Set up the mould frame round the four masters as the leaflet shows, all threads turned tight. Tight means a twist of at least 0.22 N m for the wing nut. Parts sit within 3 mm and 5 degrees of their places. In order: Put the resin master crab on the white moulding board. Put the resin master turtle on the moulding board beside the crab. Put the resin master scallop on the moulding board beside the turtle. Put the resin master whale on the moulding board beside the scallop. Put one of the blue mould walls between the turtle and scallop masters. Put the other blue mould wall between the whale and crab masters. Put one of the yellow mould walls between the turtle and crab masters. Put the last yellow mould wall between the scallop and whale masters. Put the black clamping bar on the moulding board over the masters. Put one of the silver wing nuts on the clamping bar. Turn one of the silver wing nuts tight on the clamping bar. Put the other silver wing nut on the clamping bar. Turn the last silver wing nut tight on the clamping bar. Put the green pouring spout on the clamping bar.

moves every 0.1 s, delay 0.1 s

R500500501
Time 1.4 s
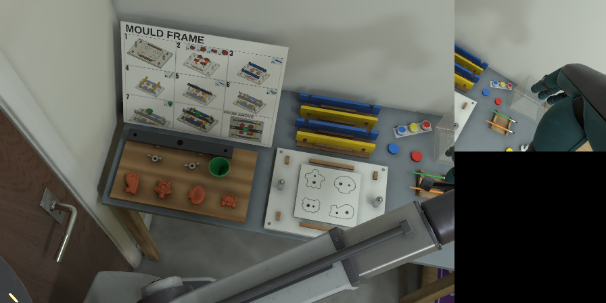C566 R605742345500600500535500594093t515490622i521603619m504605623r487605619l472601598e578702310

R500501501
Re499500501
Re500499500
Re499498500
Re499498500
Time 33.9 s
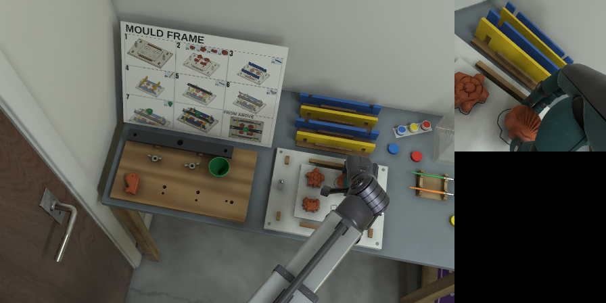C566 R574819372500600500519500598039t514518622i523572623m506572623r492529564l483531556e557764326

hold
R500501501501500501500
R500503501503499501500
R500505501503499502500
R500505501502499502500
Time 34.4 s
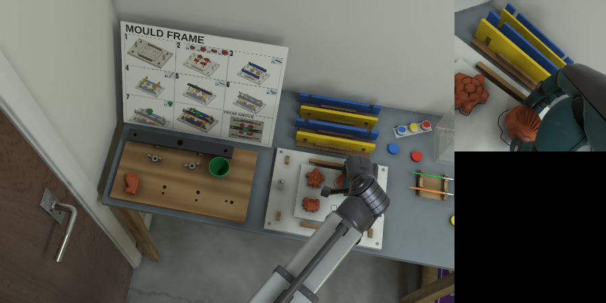C566 R574820373499600502518498598039t514518622i523572623m506572623r492529564l483531556e557765325

R500506501
R500506501501500500500
R500505501
R501504501
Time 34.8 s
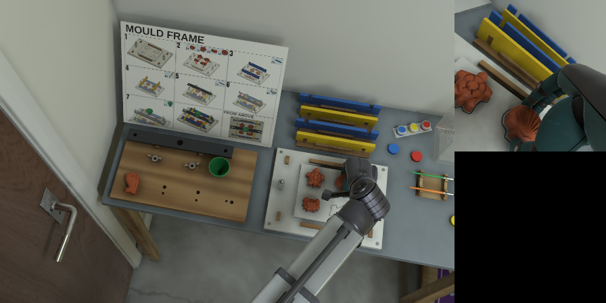C566 R574822373497600504518496598039t515518622i523571623m506572623r492529564l483531556e558768325

hold
hold
R500502501t502518496i500491499m500492498r500500499
Rt500506499i500497499m500497499
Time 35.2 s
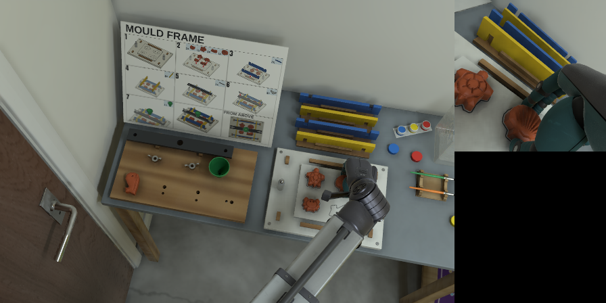C566 R574823373497600504518496598039t515518622i523571623m506572623r492529564l483531556e558768325

R500501501t500499500i499500500m500501500r499500500
Ri499501500r499500500
Rt500499500m500501500r500500499
Ri500501500m500501500r500500499
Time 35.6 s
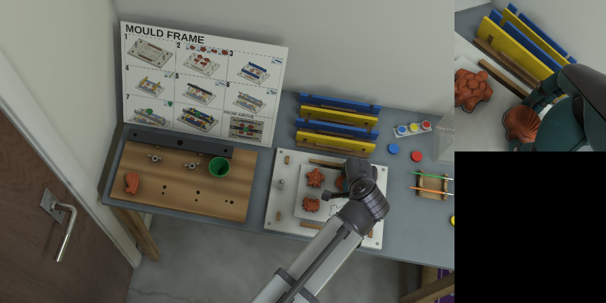C566 R574823373497600504518496598043t515516622i523573623m506573623r491529565l483531557e558768325

Rt500497500i500503500m500503500r500500501l500500501
hold
R500498500t500494500i500506500m500506500r500500503l500500502
R499493500500499500500t500492500i500507499m500507499r500501505l500499506
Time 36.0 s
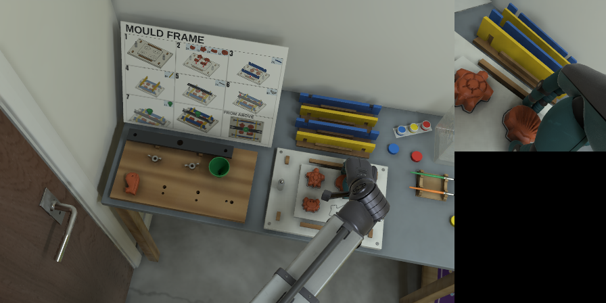C566 R574822373497600504518496598047t515514622i523576623m506576623r492529566l482531557e558768325

R494485501500498500500t500496500r500501505l500500510
R487478501500496500500t500501500i500503500m500502500l500500506
R475473502500492500500t500504500r500501503
R462473502500488500500r500501503l500501502
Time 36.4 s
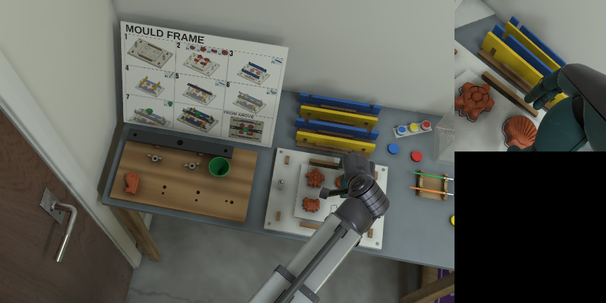C566 R570815373497600504513496599057t515510622i523583623m506582623r492530572l482531565e556763324

R453480502500485499500t500502500
R448488503500483499500r499501503l500501502
R445495503500482500500r499501503l500501502
R442499503499481500500l500501502
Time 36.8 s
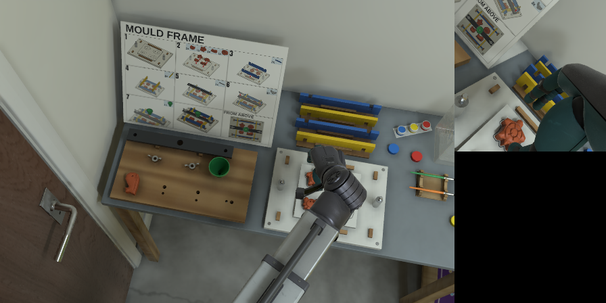C566 R549807374498600504489496599055t515513622i523583623m506582623r491531575l482532567e544755324

R441501503499481500500r500500502l500501502
R442501503500481500500
R442501503500481500500
R441501503500481500500l501500502
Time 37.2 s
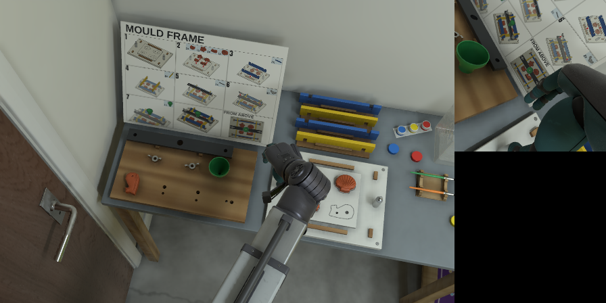C566 R523807374499600503462497592054t515513622i523583623m506582623r491531578l481533569e528754327

R442501503500481500500
R441501503499481500500l500500501
R442501503499481500500l500500501
R442501503499481501500
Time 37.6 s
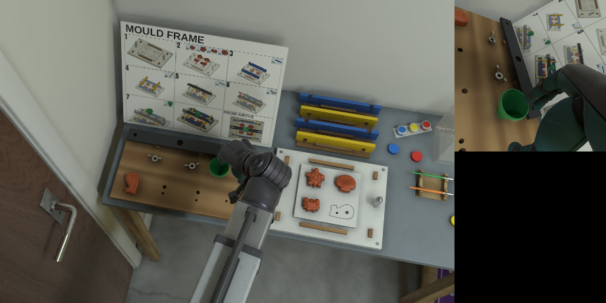C566 R497807375500600502437499578054t515513622i523583623m506582623r491531578l482533570e512754331

R442501503500481501500
R441500503500481501500
R441500503499481500500
R442501504499481500500
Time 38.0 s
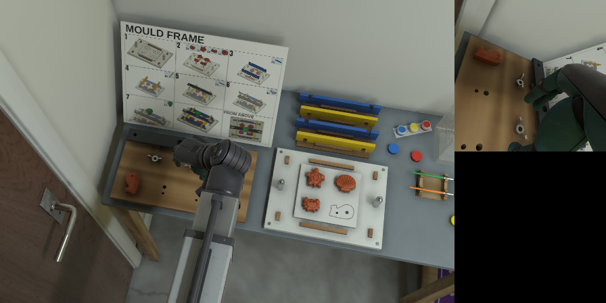C566 R471807376500600501418499557054t515513622i523583623m506582623r491531578l482533570e495754337

R443502503500481501500
R444505503500481501500
R449512503499483501500
R457517503499486501500
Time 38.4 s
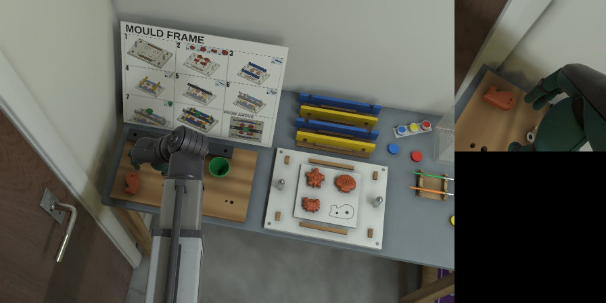C566 R447808376501600500405500532054t515513622i523583623m506582623r491531578l482533570e476754345

R470517502500490501500
R482513501500494501500
hold
R499501501
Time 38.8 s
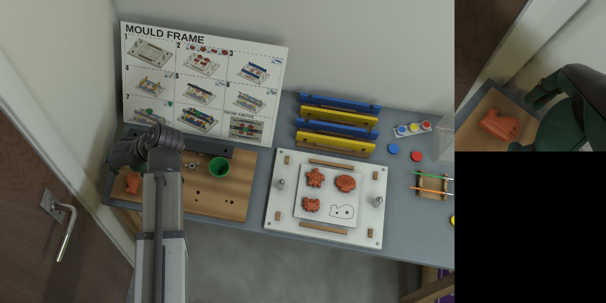C566 R435815377500600500402500519054t515513622i523583623m506582623r491531578l482533570e465760351

R501500501
R501500501500500500500
R501501500t500502500i500501500m500497500
R501505500t500505500i500498500m500495500
R502509500m500494500
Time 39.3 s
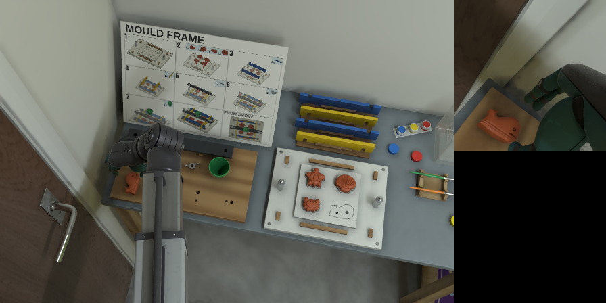C566 R434815377500600500402500519053t515514622i523583623m506580623r491531578l482533570e464760351

R502513500m500494500
R502516500i500498500m500494500
R502516500m500494500
R501513500t500501500m500494500
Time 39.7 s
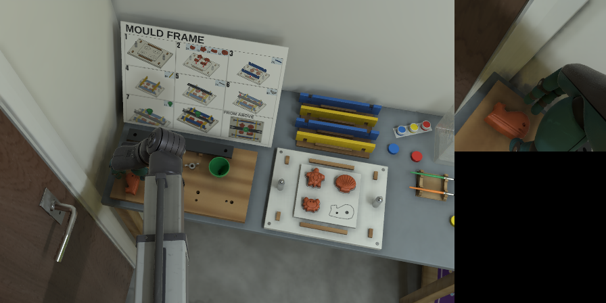C566 R435822377500600500402500519044t515518622i523580623m506573623r491531578l482533570e465765351

R501510500t500502500i500499500m500494500
R501507500t500503500m500499500
Rt500504500
Rt500505500
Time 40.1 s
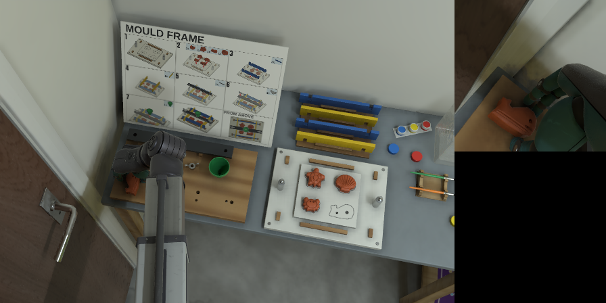C566 R435825377500600500402500519040t515519622i523579623m506569623r491531578l482533570e465769351

Rt500505500
Rt500505500
Rt500506500i500504500
hold
Rt500506500
Rt500506499i500503499
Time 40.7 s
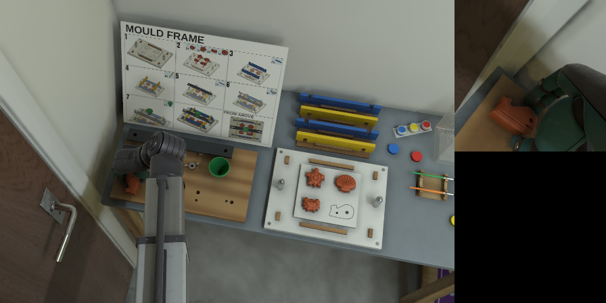C566 R435825377501600500402501519039t515522623i523582623m506570623r491531578l482533570e465769351

Rt500506499
Rt500507499i500502500
R500501501t500503499i500497500m500497499
R500499501t501511497i500492500m500493498r500499497l501499499
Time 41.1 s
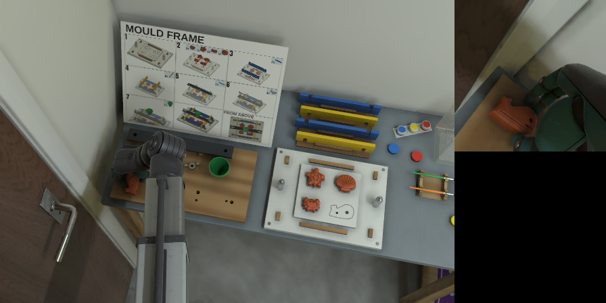C566 R435825377501600500402501519039t515524622i523585623m506570623r491531578l482533570e465769351

R501494500t502518494i500489500m500489496r500499496l501499496
R503486500500501500500r500499496l502499496
R507478499500503500500t500507498i500499500m500492497r500499496l502499496
R516471497500505501500i500499500r500499496l502500496
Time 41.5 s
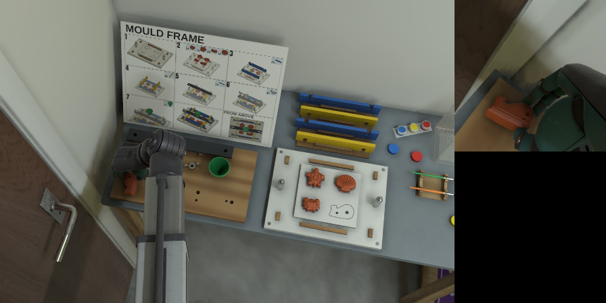C566 R436821377501600500402501520025t516532620i523576623m506567622r491530575l483531566e465766351

R527467496500508501500t499500501i499497500m500499500r500499496l501499496
R537470494500512500500t500504500i500497500m500498501r500499496l501499496
R545477492500515500500t501507498i500497499m500496500r500499496l500499496
R551485492500516500500t500495502i501499500m500503502r500502506l498502509
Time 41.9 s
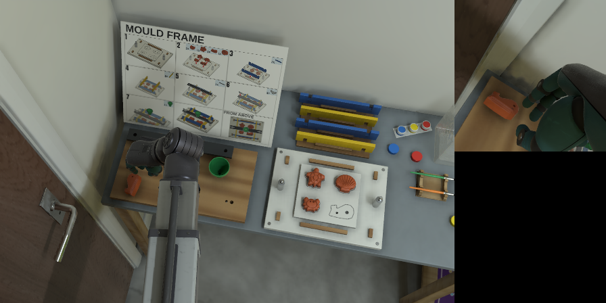C566 R449807374500600500406500535017t516536620i523574623m506561621r492529571l484530561e474755345

R555493491499517500500t499496503i501497501m500501502
R557498491499518499500t499497503i500497501m500499502
R557500491500518499500t500502501i500496500
R557501491500518499500t500505500i500494499m500495500
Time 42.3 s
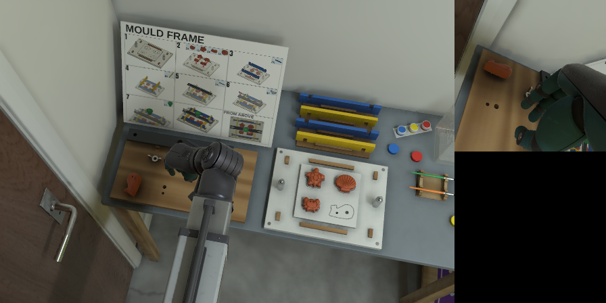C566 R472804370499600500419499558017t515534622i524571624m506561623r492531578l482532570e491751334

R557501491500518499500i500491499m500494500
R557500491500518499500t500504500i500494500m500494500
R557500491499518499500t500504500i500496500m500494500
R557501491499518499500t500504500i500497500
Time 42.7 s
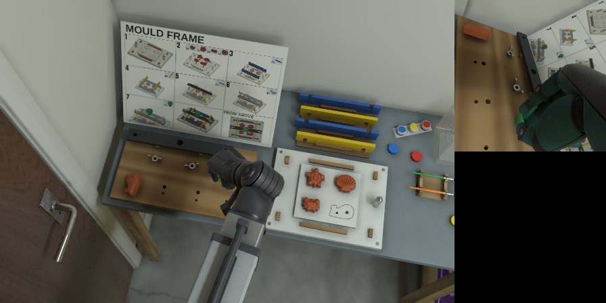C566 R497804366499600500437499578005t515538622i524563623m506554623r492531578l481532570e507751325

R558501491500519499500t500504500i500496499
R557501491500519499500t500504500i500495499
R557501491500518499500
R557501492499518499500i499500500
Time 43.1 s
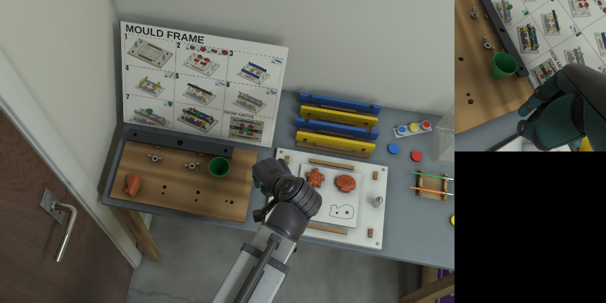C566 R522804362499600500461499592000t516542623i524558622m506552624r492531578l481532570e522751317

R558501491499519499500i500498499
R558501491500518499500i500496499
R557501491500518499500i500498499
R556504492499518499500i500503501
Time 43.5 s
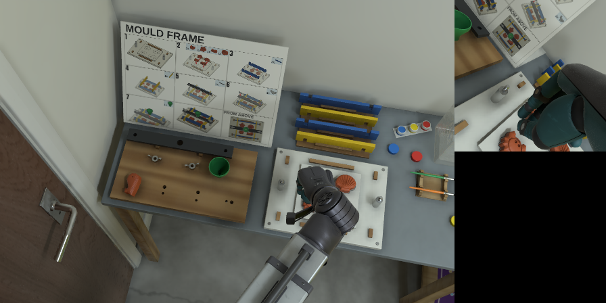C566 R547804358499600500488500599000t516543623i524555621m506552624r492531578l481532570e537751312

R553509493499517499500i500501500
R547518493500516499500i500497499
R538524494500513499500t500506497i500497499m500496498l501500500
R526526496500508499500t501514494i499495499m499493496r500499496l501500497
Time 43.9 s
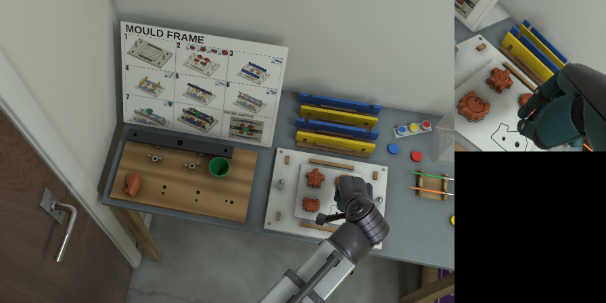C566 R569810354499600500513500599000t516543623i524554621m507552624r492531578l481532570e551755309

R514523499500504499500t501511495i499497499m499494496l502499496
R507517500499502499500t500504498i499500500m499497498r500499496
R502510501499501499500m500498499r500499496l501499496
R500505501r500499496
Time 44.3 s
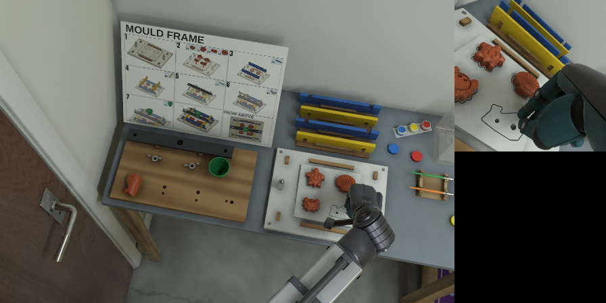C566 R574818353499600500519500598000t516544622i523554621m506551623r492530574l483531566e556763309

Rr500499496
Rr500500497
hold
R500499501t500503499i501500500m500498499
R500497501t499493501i501508502m500508501r500500501l501501502
R499493501t499477502i502516502m501518501r500501503l500501506
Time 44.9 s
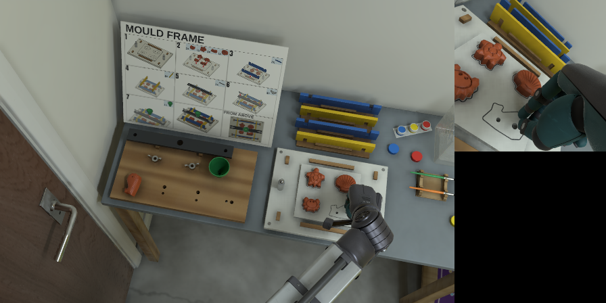C566 R574819353500600500519500598000t516544622i523555621m506552623r492530571l483531563e555763309

R497485501500499500500t499471501i500525501m501527500
R492479502500498500500t500476499m499519499r499501503l499501506
R480478504500494500500t500487499i499513499m499514499r499501503l500501502
R467481506500490500500i500505499l500501502
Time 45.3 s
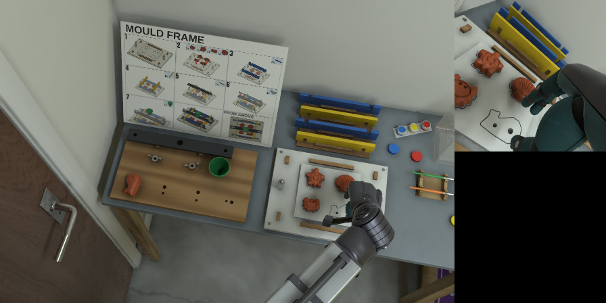C566 R572813354500600500517500598044t515518623i524578624m507576623r492531575l482531568e554758309

R454489509500487500500t500498500r500500502l501501502
R446495510500484500500i500500499m500501500
R443499510500483501500
R443501511500483501500
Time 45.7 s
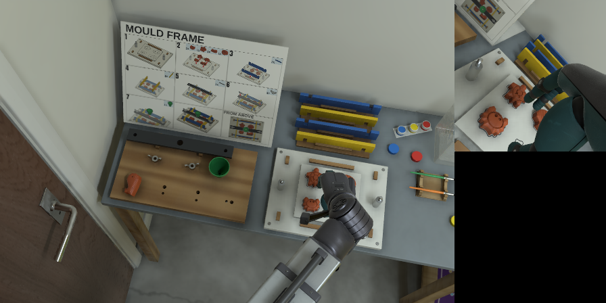C566 R553807357501600500498500600054t515513622i524583623m506582623r491531578l482532570e542753310

R441501511500482501500
R442501511500482501500
R443501511500483501500
R442501511500483501500
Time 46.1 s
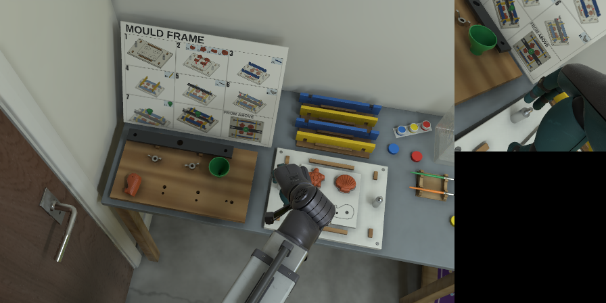C566 R528807361501600500472500596054t515513622i524582623m506582623r491531579l482532571e526753315

R442500510500483501500
R442500510500483501500
R442501511500482501500
R442501511500482501500
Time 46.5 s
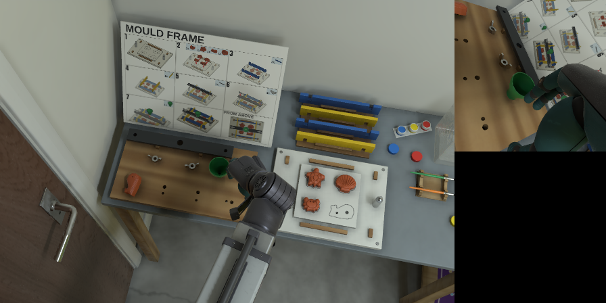C566 R502807365501600500449501586054t515513622i524582623m506582623r491531579l482532571e510753320

R443500511500483501500
R442500511500483501500
R442501511500483501500
R443501511500483502500
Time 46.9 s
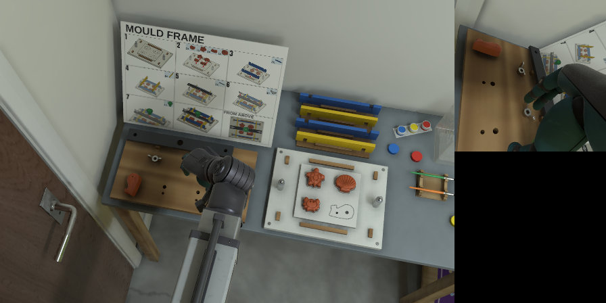C566 R476807369501600500428501569054t515513622i524582623m506582623r491531579l482532571e493753329

R442501511500483502500
R445503510500484501500
R449509509500484501500
R456513509500487501500
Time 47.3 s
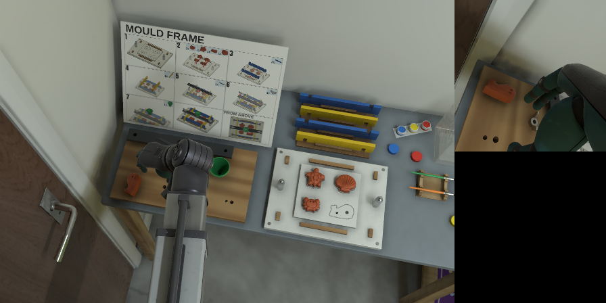C566 R451807373501600500413501549054t515513622i524582623m506582623r491531579l482532571e476754339

R469514507500491501500
R482511504500494501500
R493506502
hold
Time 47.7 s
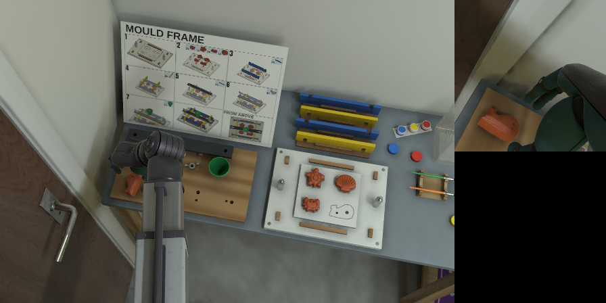C566 R436813376501600500406501534054t515513622i524582623m506582623r491531579l482532571e465758345

hold
hold
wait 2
R502500500
hold
